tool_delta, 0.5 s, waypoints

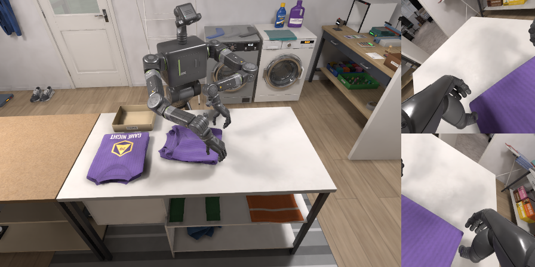R 46 847 819, -17 98 11, 97 19 -16, 43, tips 14 18 124, 21 76 125, 4 76 125, -13 76 122, -28 78 110. L 89 847 1058, -20 98 -4, -96 -19 22, 43, tips 15 -18 124, 21 -76 125, 4 -76 125, -13 -76 122, -28 -79 110. Base. Camera 925, -2 65 76, 100 3 0

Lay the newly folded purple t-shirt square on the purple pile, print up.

R507517549500498499501t500500500i500500500m500499500r500500500l500500500 L496487549500500493501t500499500i500500500m500501500r500500500l500500500 B500500500
